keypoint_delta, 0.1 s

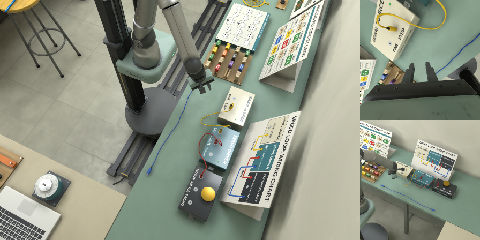R 127 1084 709, 32 94 8, -91 33 -27, 30. Camera 1198, 0 90 45, 100 0 0

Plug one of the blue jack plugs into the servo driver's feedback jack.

R491502500494501515490499528
